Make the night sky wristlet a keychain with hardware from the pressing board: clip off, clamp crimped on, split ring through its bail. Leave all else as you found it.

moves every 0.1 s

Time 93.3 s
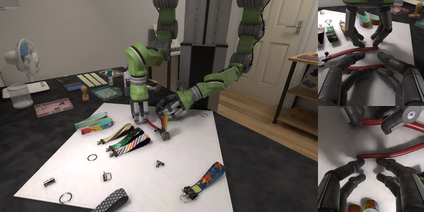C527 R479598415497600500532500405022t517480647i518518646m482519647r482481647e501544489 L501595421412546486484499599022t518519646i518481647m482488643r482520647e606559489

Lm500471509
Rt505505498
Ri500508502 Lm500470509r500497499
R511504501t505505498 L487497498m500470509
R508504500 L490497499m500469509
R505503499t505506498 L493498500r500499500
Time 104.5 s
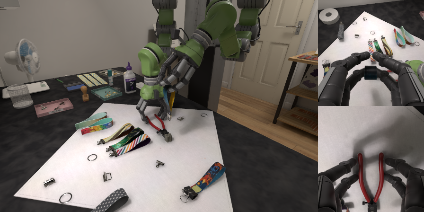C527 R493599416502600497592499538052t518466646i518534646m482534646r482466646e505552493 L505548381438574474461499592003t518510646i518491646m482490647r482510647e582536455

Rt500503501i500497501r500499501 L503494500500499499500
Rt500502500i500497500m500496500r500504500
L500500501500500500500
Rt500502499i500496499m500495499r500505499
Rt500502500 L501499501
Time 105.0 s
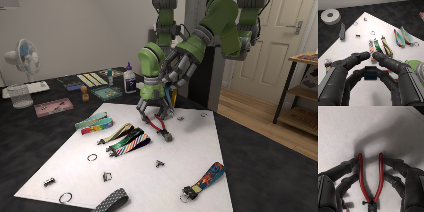C527 R493599416502600497592499538049t518468646i518532647m482534647r482466647e505552493 L505546381438574474461499592003t518509646i518491646m482490647r482510647e582535454

hold
hold
L520494497500486500500
R501499501i500498500m500497500r500503500 L538488494499474500500
Rt500501500i500499500m500499500r500501500 L541487494499472500500
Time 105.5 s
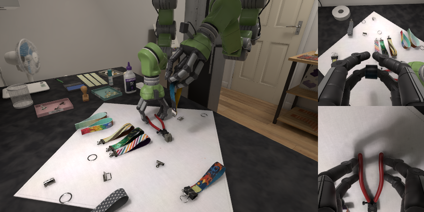C527 R493599416502600497592499538049t518468647i518532647m482534646r482466646e505552493 L513544379444574464445500584003t518510646i518491646m482490647r482510647e585536458

Rt500499500i500501500m500501500r500499500 L533491495499478500500
Rt500498500i500501500r500499500 L529494494500481500500
R500498500t500497500i500502500m500502500r500498500 L528495494500481499500
R500488501i500502500m500502500r500498500 L527494494500481499500
R501476501r500499500 L527495495500482500500
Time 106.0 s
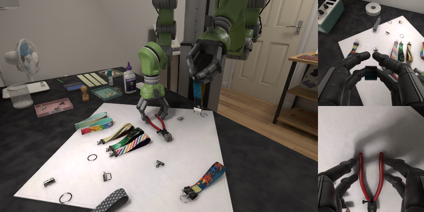C527 R493597416502600497592499538053t518465647i518534647m482536647r482464647e505551493 L529541376460574446419500559003t518510646i518491646m482490647r482510647e589537464

R503471499t500499500i500502500m500501500 L528494495500482500500
R505472496500503499500t500503500i500497500m500497500r500503500 L528495495500481500500
R510478491501515491500t500509500i500491500m500491500r500508500 L527494494500481499500
R515483486502528482500t500512500i500488500m500488500r500512500 L525495495500483499500
R519486483504535477500t500511500i500489500m500488500r500512500 L516496497500489499500
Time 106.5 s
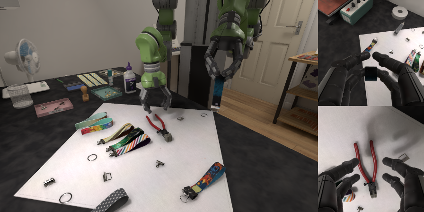C527 R498585413513599497597488519040t518472647i518528647m482530647r482470647e503543488 L543538372479574436405500531003t518510646i518491646m482490647r482510647e590536465

R520487481505536475500t500503499i500496499m500496499r500504499 L507498499
R521488481508536475500t500503499i500496499m500496499r500504499
R521488481511535475500t500502500i500498500m500497500r500503500
R520487480513534475500t500503500i500497500m500497500r500504500
R518487480515533475500
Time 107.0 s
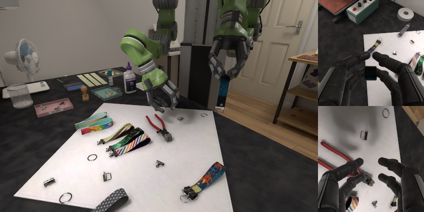C527 R508579404547588493580454462028t518478646i518522646m482522646r482478646e499535481 L545538372482574436404500527003t518510646i518491646m482490647r482510647e590535465

R517487481517532474500t500500501i500499500m500500501r500501500
R516487481519531474500t500502500i500497500m500497500r500502500e491495488
R515487481521529474500t500499500i500501500m500499500r500500501e492497488
R514487481522527473500 Le499503499
R512487481524525473500t500499500m500501500r500499500
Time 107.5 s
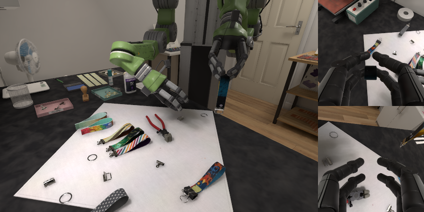C527 R518572393576564486523453415024t518480646i518520646m482520646r482480647e495531475 L545538372482574436404500527003t518510646i518491646m482490647r482510647e590536465

R512487481525524472500
R512487482526522472500
R513489484525519474500e498505494 Le500499499
R518491487516512483500e503508496 Le500498499
R523494489506505493500
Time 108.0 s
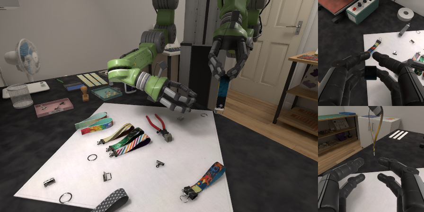C527 R525564383591532475474499404027t518479646i518521646m482521646r482479646e493531471 L545538372482574436404500527003t518510646i518491646m482490647r482510647e590536465

R527497491
R527499493
R518500496
hold
hold
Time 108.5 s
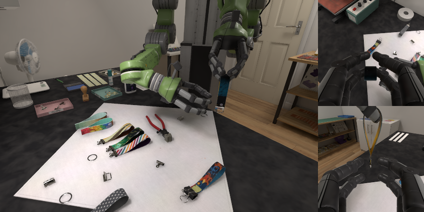C527 R536564379591531474473500404027t518479646i518521646m482521646r482479646e497532469 L545538372482574436404500527003t518510646i518491646m482490647r482510647e590536465

hold
hold
hold
hold
hold
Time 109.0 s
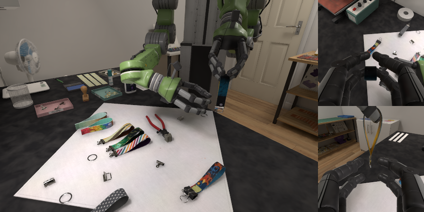C527 R535564379591531474473500404027t518479646i518521646m482521646r482479646e497532470 L545538372482574436404500527003t518510646i518491646m482490647r482510647e590536465

hold
hold
hold
R508500497t500503500i500498500m500497500r500503500e502494496 Le502496503
R515500493t500504500i500496500m500496500r500505500
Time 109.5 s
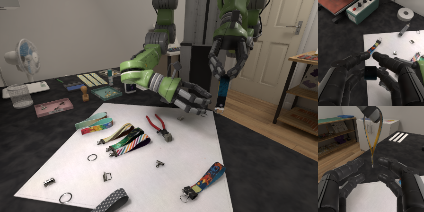C527 R536564379591531474473500404026t518480646i518521646m482521646r482480646e497532469 L545538372482574436404500527003t518510646i518491646m482490647r482510647e590535466

R518499491500500500500t500504500m500496500
R517501492i500496500m500497500
R515499494t500503499i500495499m500495499r500505499
R511499497t500501500i500499500m500499500r500501500
Rt500503499i500496499m500496499r500505499
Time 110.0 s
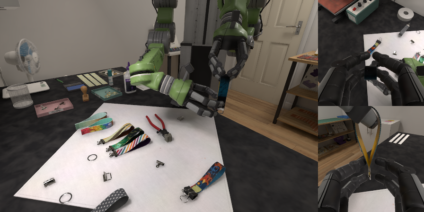C527 R544564375592531474473500404015t518485646i518515646m482515646r482486646e500531466 L545538372482574436404500527003t518510646i518491646m482490647r482510647e591535466

Rt500499501i500501501m500501501r500498501
hold
Rt500501501i500499501m500499501r500501501
Rt500505500i500496500m500495500r500505500
Ri500495500
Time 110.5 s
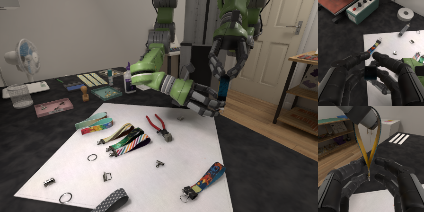C527 R544564375592531474473500404012t518486647i518514647m482514647r482487647e500531466 L545538372482574436404500527003t518510646i518491646m482490647r482510647e591535466

Rt500505500i500495500m500494500r500506500
Rt500505500i500495500m500495500r500505500
Rt500505500i500495500m500495500r500505500
Rt500505500i500495500m500494500r500506500
Rt500506500i500494500m500499500r500501500
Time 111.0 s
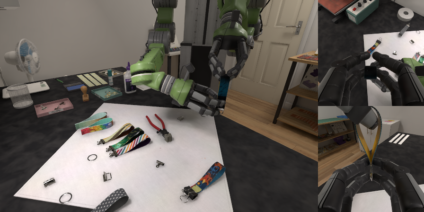C527 R544564375592531474473500404001t518492647i518509647m482508648r482492648e500531466 L545538372482574436404500527003t518510646i518491646m482490647r482510647e591535466

Rt500507499i500493499r500501499
Rt500504498i500495498m500496498r500504498
Rt500509495i500487494m500487495r500513495
Rt500514493i500480490m500480491r500520491
Rt500518491i500475487m500477488r500523488
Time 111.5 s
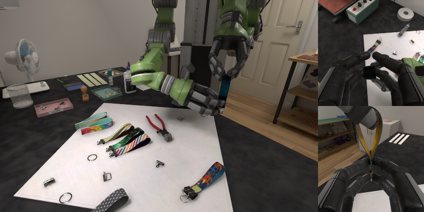C527 R544564375592531474473500404000t519493648i518509648m482505647r482496647e500531466 L545538372482574436404500527003t518510646i518491646m482490647r482510647e591535466

Rt500513493i500481491m500484492r500516492
Rt500510496i500487495m500490496r500510496
hold
Ri500487494
hold
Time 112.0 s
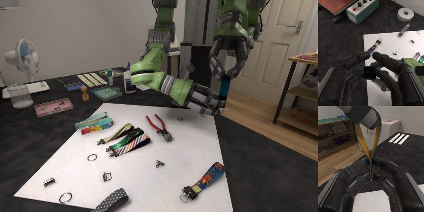C527 R544564375592531474473500404000t519493648i518509648m482504647r482496647e500531466 L545538372482574436404500527003t518510646i518491646m482490647r482510647e591535466

Ri500486494r500511495
Lt500503500i500497500m500497500r500503500
Lt500509500i500491500m500491500r500509500
Lt500514500i500486500m500486500r500514500
Lt500516500i500483500m500484500r500517500
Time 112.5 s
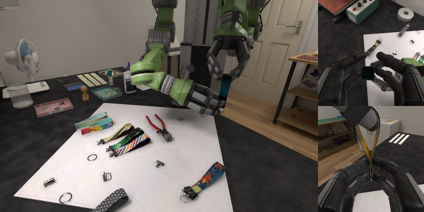C527 R544564375592531474473500404000t519493648i518509648m482504647r482496647e500531466 L545538372482574436404500527018t518518646i518484646m482483647r482517647e591535466

Lm500488500
hold
hold
hold
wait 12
L501498502
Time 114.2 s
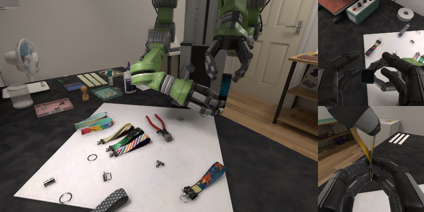C527 R544564375592531474473500404000t519493648i518509648m482504647r482496647e500531466 L545538372482574436404500527041t518529646i518471646m482471647r482529647e591535466

L504491505
L507483507
Re500499499 L511480507e500497497
Re500498499 L516481503e500500494
L524486495e504500492
